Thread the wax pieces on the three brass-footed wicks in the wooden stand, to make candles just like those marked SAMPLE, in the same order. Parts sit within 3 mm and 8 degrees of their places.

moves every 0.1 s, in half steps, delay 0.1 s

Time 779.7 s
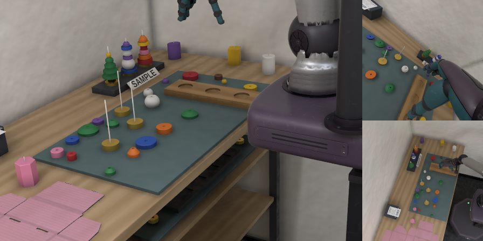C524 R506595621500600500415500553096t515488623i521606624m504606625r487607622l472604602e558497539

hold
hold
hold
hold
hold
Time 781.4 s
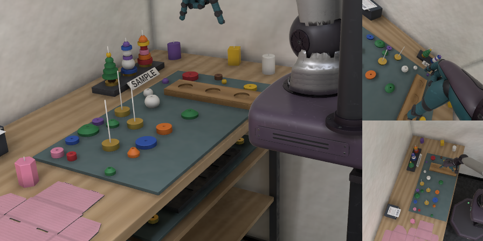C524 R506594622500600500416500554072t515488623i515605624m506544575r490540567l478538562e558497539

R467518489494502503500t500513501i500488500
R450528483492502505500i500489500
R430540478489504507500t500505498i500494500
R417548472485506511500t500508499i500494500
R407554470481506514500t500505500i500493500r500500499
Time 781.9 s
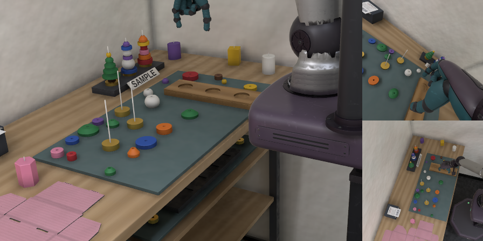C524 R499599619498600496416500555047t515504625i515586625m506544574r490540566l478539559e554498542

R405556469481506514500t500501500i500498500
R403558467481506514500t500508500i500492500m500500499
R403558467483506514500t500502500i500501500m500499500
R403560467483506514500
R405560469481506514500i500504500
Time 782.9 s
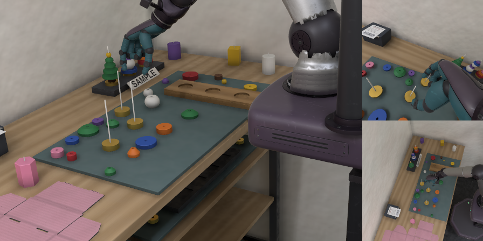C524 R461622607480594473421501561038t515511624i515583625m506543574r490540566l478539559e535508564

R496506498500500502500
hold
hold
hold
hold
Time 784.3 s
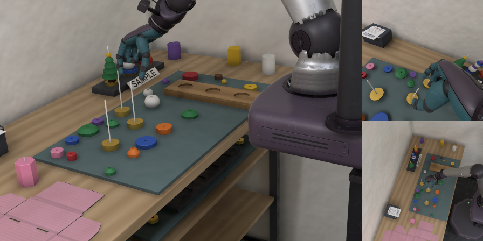C524 R459624606479594473421500561038t515511624i515583625m506543574r490540566l478539559e535509566

R500568500e478534548
R502592502e465550559
R502610500
R502614500
R502606500t500505500i500496500
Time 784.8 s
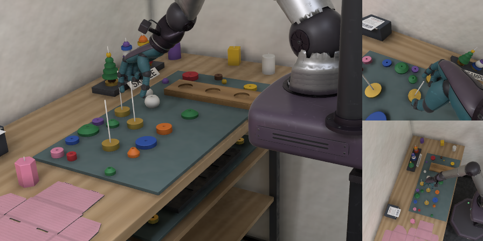C524 R459639607479594473421500561038t515511624i515583625m506543574r490540566l478539559e529517576

R502582500m500500499
R504558500t500505500i500496500m500501500
R504534500t500504500i500495500
R502520500t500504500i500495500
R502512500i500495500
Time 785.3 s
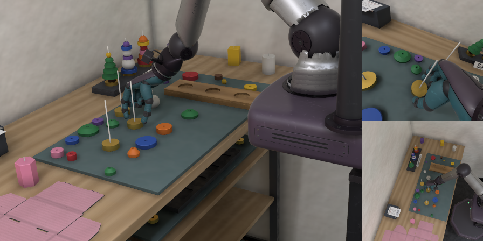C524 R459656607479594473421500561030t515516624i515578625m506544574r490540566l478539559e519528582

Rt500504500i500499500
Rt500504500
Rt499500500i500499500
Rt500504499i501494499m500500499
Rt500509498i501489498m500500497r500500497l501501498
R502494500t501513498i501486498
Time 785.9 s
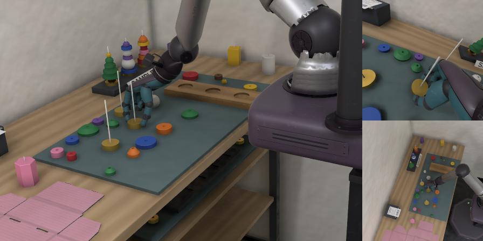C524 R459657607479594473421500561026t515519624i515575625m506544574r490540566l478539559e518529582

R504486500i501488498m500500497r500500497l501501497
R510476503t501513498i501487498m500500497r500500497
R521468508m500500497l500500498
R544462518m500500497r500500497l500500498
R571458530m500500497l500500498e563466510
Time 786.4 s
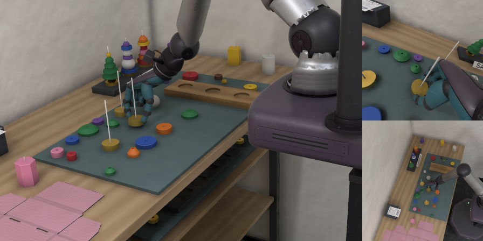C524 R460654607479594473421500561024t515520624i515573625m506544569r490540561l479540556e520526581

R594460539m500500497r500501497l500501498
R607464546
R613474548m500500497r500501498l500501498
R615480548
R615484548m500501498r500501498l500501498
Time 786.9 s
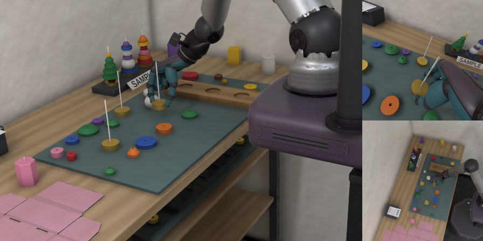C524 R478647615479594473421500561024t515520624i515573625m506544565r490541558l478541553e533520583

R615488548
R615492548
R615496550m500500499r499501499
R615498548
R615502548
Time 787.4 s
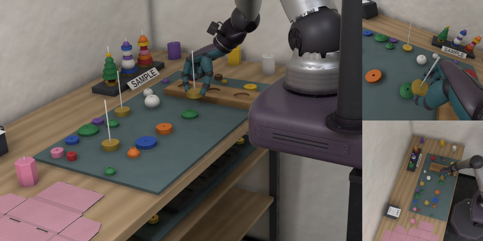C524 R502644625479594473421500561024t515520624i515573625m506545563r490542556l478542551e544518586

R615506548
R613512548
R602516543
R584520534
R556520521
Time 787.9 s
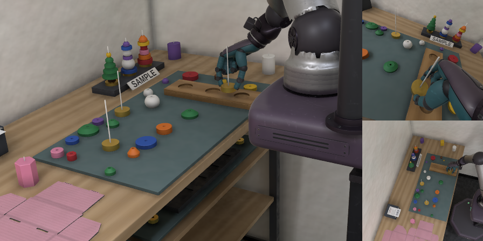C524 R526646635479594473421500561024t515520624i515573625m506545562r490542556l478542551e553522593

R533518513
R516514504
hold
hold
hold
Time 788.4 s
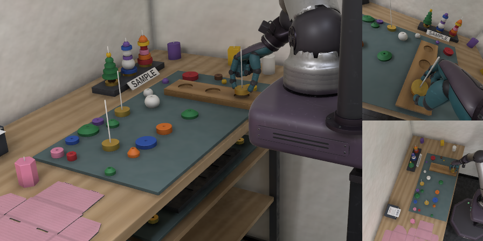C524 R534650638479594473421500561024t515520624i515573625m506545562r490542556l478542551e556526597

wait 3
R500498498
hold
hold
R500502498
R500506498
R500510498
R500510500
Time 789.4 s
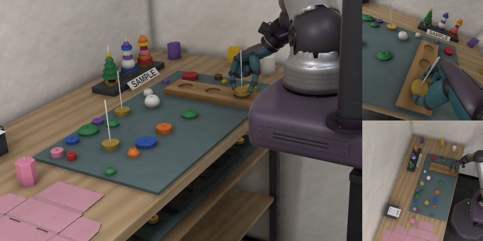C524 R533651638479594473421500561024t515520624i515573625m506545562r490542556l478542551e556526597

R500510498
R500508498t501510498i501491498
Rt500503500i500497500
R502502498t500499500i500501500
Rt500496500i500503500
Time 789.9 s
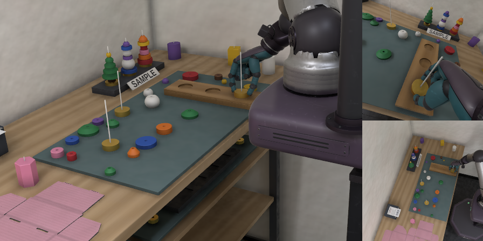C524 R533653638479594473421500561025t515520624i515574626m506545562r490542556l478542551e556528598

Rt500494500i500504500
Rt500491500i501509500m500499505r500500503l501498503
Rt500493500m500499506r500499503l500499503
Rt500496500i500504500m500501507r500498507l500499504
Rm500500506r500500504l500499502
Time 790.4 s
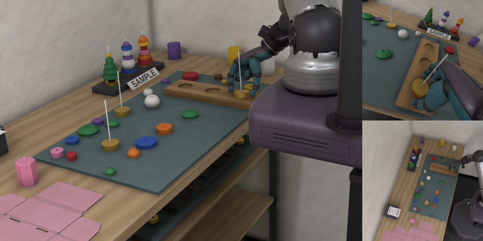C524 R533653638479594473421500561038t515511624i515584626m506544567r490542558l478541554e556528598

Rm500500505r500499503l501498504
Rm500499504r500500502
Rr500500502l501499504
Rr500500502l501500502
Rr500500502
hold
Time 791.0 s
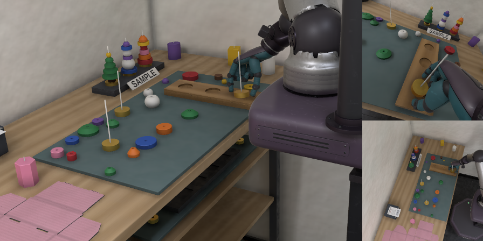C524 R533653638479594473421500561038t515510624i515583626m506544574r490541565l479539559e556528598

hold
R500500498t500505500i500496500r500499501
hold
Ri500496500
Rt500504500i500495500
Ri500495500
Rt500504500i500494500
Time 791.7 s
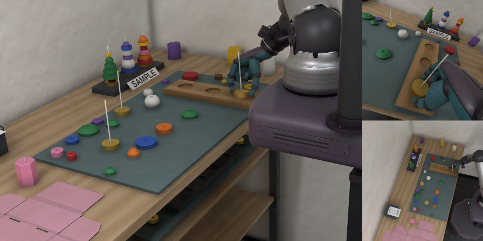C524 R533653638479594473421500561031t515515624i515578626m506544574r490540566l479539559e556528599

Rt500504500i500494500
Rt500504500i500499500
Rt500504500
Rt500501500i501495499
Rt500504499i501490498m500500498r500501498l500500499
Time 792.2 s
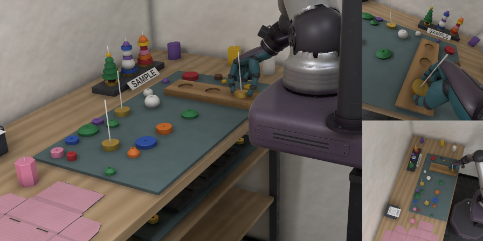C524 R533653638479594473421500561025t515520625i515576626m506544574r490540566l479539559e556528599

Rm500500497r500500497l500500497
Rt500505499m500500497
Rm500500497r500500497
Rm500500497r500500497l501501498
Rm500500497l501501498
hold
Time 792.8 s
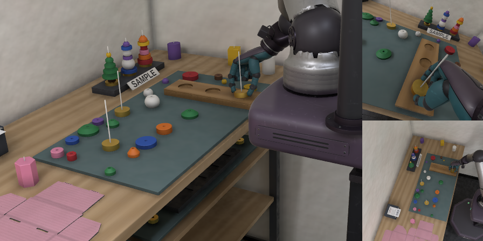C524 R533653638479594473421500561024t515520624i515574625m506544569r490540562l479539556e556528599

Rm500500498r500501498l500501498
hold
R500498500
hold
R500498502
Rt500503500i500496500
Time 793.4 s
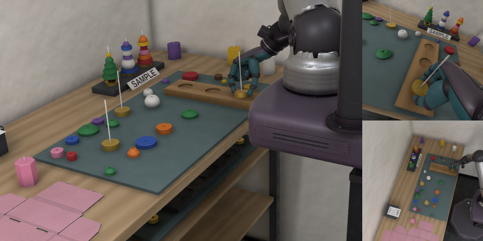C524 R533653638479594473421500561024t515520624i515573625m506544567r490541559l479541553e556528599

R500500500t500501500i500501500
Rt500498500i500503500
Rt500496500i500505500
Rt500492500i500508500m500500502r500500502l500500501
Rm500500505r500500503l500499504
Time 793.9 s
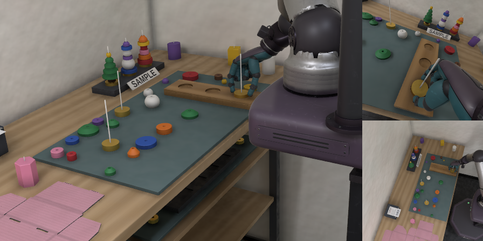C524 R533653639479594473421500561029t515517624i515577625m506544567r490541559l479541553e556528599

R502498498m500500506r500500504
Rm500500505r500501503l500499504
Rr500500502l501499503
Rr500500502l500500502
Rm500500501
Rr500500502l500500501
Rr500499501
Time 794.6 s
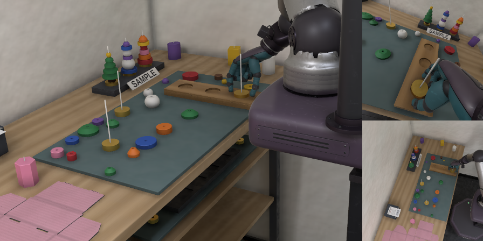C524 R533653639479594473421500561038t515510624i515583625m506543574r490541566l478539560e556528599

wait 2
R500486498
R500470498
R500442498
R502420498500498500500e488452453
R502394498500496500500
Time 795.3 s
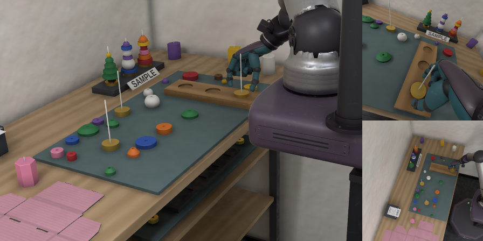C524 R533647639479594473421500561038t515511624i515583625m506543574r490540566l478539560e556526596

R497380494
R478382480500494500500
R454398462500492500500
R424426443500490500500
R405450428498488500500
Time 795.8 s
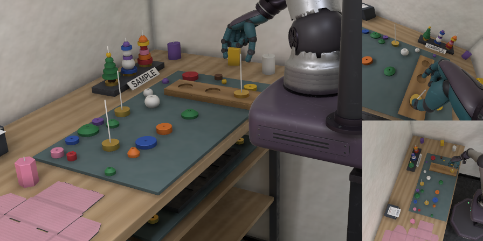C524 R528625636480594473419500558038t515511624i515583625m506543574r490540566l478539560e553512581

R394470419498488500500
R392482418500488500500
R392488416500488500500
R392492416500488500500
R390494416500488500500
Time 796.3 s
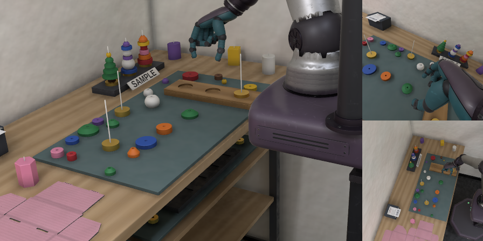C524 R506619619483594471414500551038t515511624i515583625m506543574r490540566l478539560e549506568

R390498416500488502500
R390500416500488502500
R392500418500488502500
R392502418500488500500e466502479
R392502418500488500500
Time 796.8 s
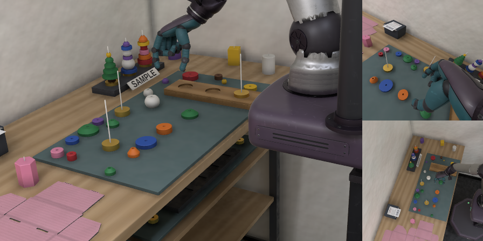C524 R482619603485594469410500543038t515511624i515583625m506543574r490540566l478539560e544504561

R390506416500488500500
R390506416500488502500
R392508416500488502500
R396510419500488502500
R411510432500490500500
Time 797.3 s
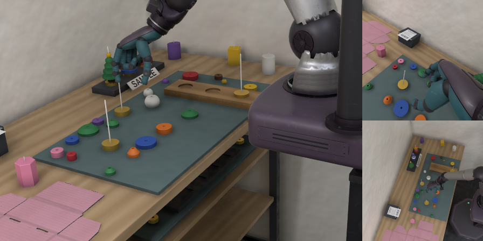C524 R459621586488594468406500535038t515511624i515583625m506543574r490540566l478539560e536506559

R431510448500492500500
R457508466
R474506478
R489504489
hold
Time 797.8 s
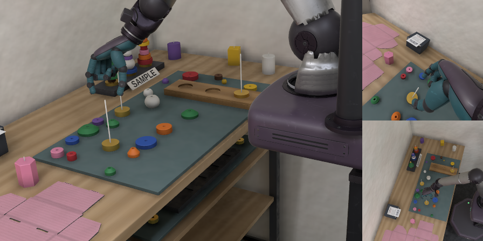C524 R446623576490594467405501531038t515511624i515583625m506543574r490540566l478539560e529509559

hold
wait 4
R504498502
hold
hold
R500510502
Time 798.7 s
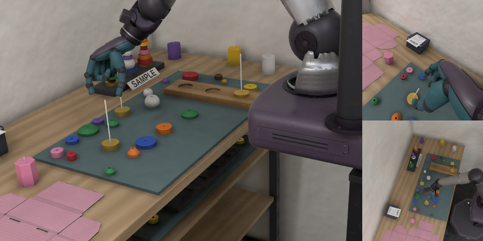C524 R446623576490594467405500531038t515511624i515583625m506543574r490540566l478539560e528509559

R498526502
R498548502
R500568502e468536545
R502592502e459550558
R502610500e450564563
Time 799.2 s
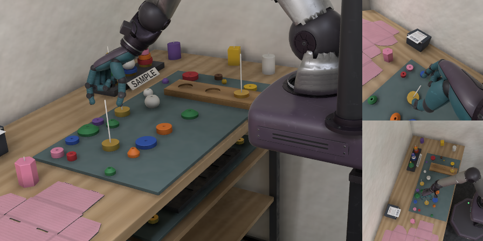C524 R445632577490594467405500531038t515511624i515583625m506543574r490540566l478539560e525512564

R504614500e443572560
R504606500t500505500i500496500
R504582500t500504500l500500499
R504558500t500504500i500496500l501500500
R502534500t500504500i500495500
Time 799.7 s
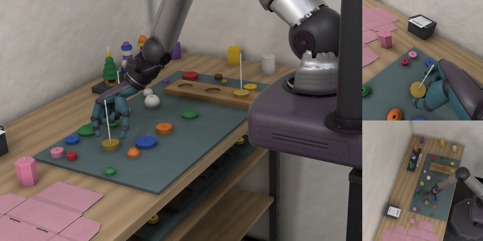C524 R445653577490594467405501531033t515514624i515579625m506543574r490540566l478539559e514525575

R502522502i500495500
Rt500504500i500495500
Rt500504500i500495500
Rt500504500i501500500
Rt500500499i500499500
Rt500504499i501494499m500500499l500500499
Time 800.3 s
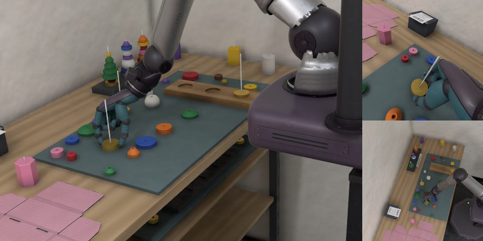C524 R445657577490594467405500531026t515519625i515574626m506543574r490540566l479539560e511529576

Rt500509499i501488498m500500497r500500497l500500498
Rt501513498i502486497l500500497
Rm500500497r500500497
R504490502t501513498i501487498m500500497r500500497l501500497
R507482505m500500497r500500497
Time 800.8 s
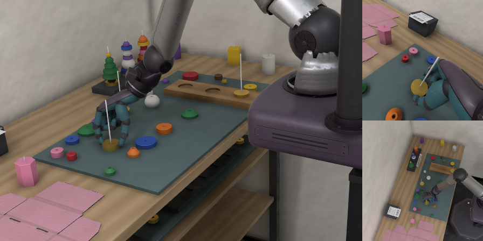C524 R445657577490594467405500531024t515519624i516572625m506543571r490540563l479539557e511529576

R515472515m500500497r500500497l501501498
R527466528i501487497m500500497r500500497l500500498
R547460552500504500500
R567460572m500500497r500501498l500500498
R583464591500506500500
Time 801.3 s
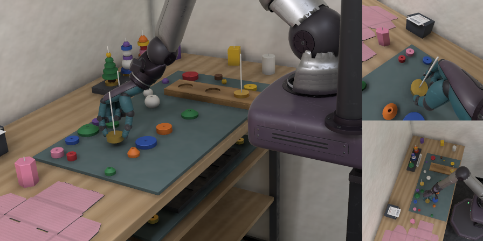C524 R449652581490594468405500531024t515519624i515572625m506544566r491540559l479539554e516525576

R589470598500506500500
R592478600500508500500t502514497m500501498r499501499l500501499
R591482598
R591486598500506500500
R592488600500506500500t501513498r500501499l500501499
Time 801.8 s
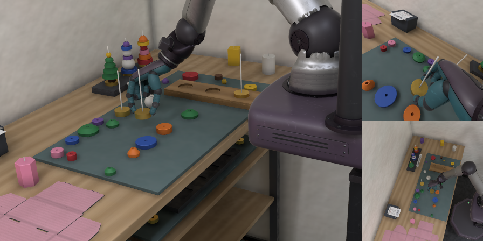C524 R467646601488594468407500536024t515520624i515572625m506544563r490541557l479540552e528521580

R592492600500508500500
R592494600500508500500
R592498600500508500500r500502499
R592500600500506500500
R590502600500506500500
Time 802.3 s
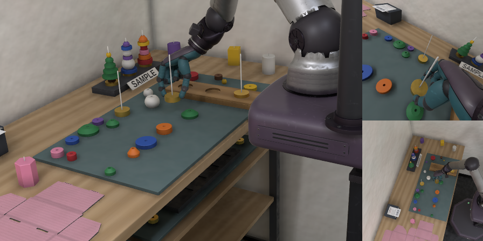C524 R486645621486594469409500541024t516519624i515572625m506545563r490542556l478541551e536522587

R590504600500506500500e524532542
R590508600500506500500
R587514594500506500500
R574516580500506500500
R558518559
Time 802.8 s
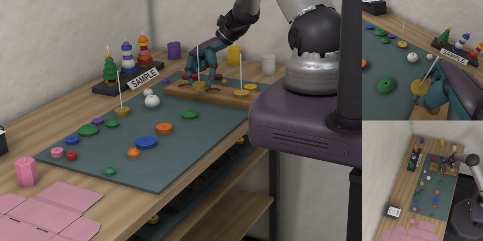C524 R505646642485594469410500545024t516519624i515572625m506545563r490543556l478541551e542529596

R536518537500504500500
R520516520
R511510509
R504504502
hold
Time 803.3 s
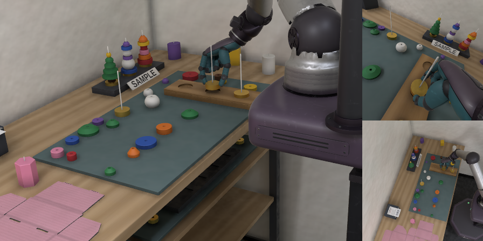C524 R513650651484594469412500547024t516519624i515572625m506545563r490543556l478541551e546534602

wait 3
R500498496
hold
R498498496t500514498
hold
R500498496
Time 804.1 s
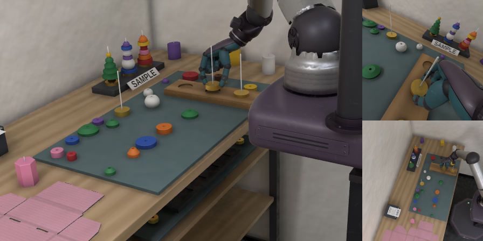C524 R513650651484594470412500547024t515519624i515572625m506545563r490543556l478541551e546534602

hold
hold
R500502500
R500506502
R500510500
R502510500
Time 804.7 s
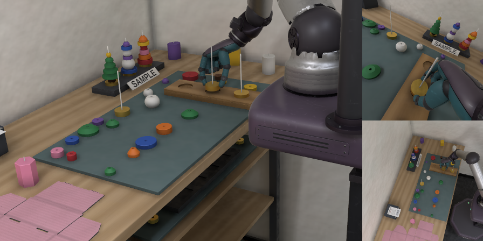C524 R513651651484594470412500547024t515519625i515572625m506545563r490543556l478541551e545535602

R502510498
R502508498t501510498i502490498
Rt500503500i500497500
R500502498t500499500i500501500
Rt500497500i499503500
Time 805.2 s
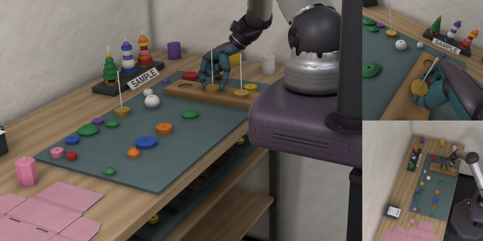C524 R513653651484594470412500547025t515519625i515572625m506545563r490543556l478541551e546536603

Rt500495500i500505500
Rt500491500i500510500m500499505r500498504l500500503
Rt501494500i501508500m500498507r500499503l500499503
Rm500499509r500498507l501498506
Ri500501500m500500506r500499504l500499504
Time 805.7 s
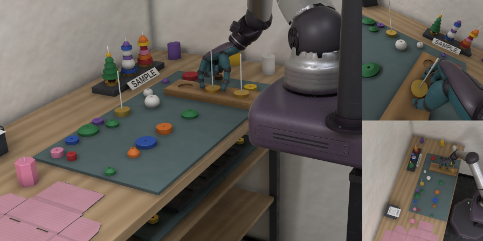C524 R513653651484594470412500547037t515511625i515582626m506543567r490542558l478541553e546536603

Rm500501504r500500504l500500503
Rr500500502l500500502
Rr500500502
Rm500500501
Rr500500502l500500501
Rr500499501
Rr500499501
Rl501499501
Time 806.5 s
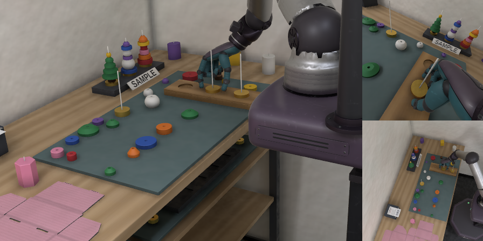C524 R513653651484594470412500547038t516510625i515583625m506544574r490540566l478540559e546536603

R502492498
R502480498
R502458498
R500436496e493462470
R500412498e494450458
R500390498e495442448
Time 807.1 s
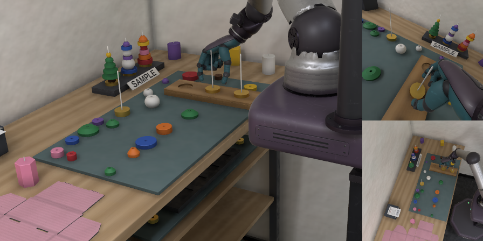C524 R513646651484594470412500547038t516510625i515583626m506544574r490540566l479539560e546533600

R489386493
R464394483
R433420472
R406446463
R389468456
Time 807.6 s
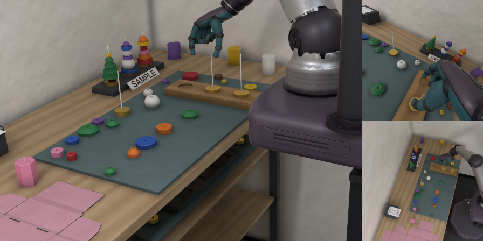C524 R506625649484594470412500547038t516510625i515583626m506544574r490540566l479539560e544521589

R381480453
R381486451
R379490451
R379492451e451500470
R379496451e447504473
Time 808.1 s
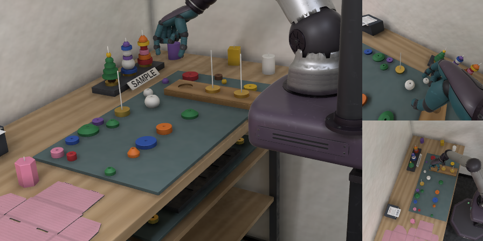C524 R481622640484594469412500547038t516510625i515583626m506544574r490540566l479539560e536518581

R379498451
R379500453
R390502458
R412504464
R437506474
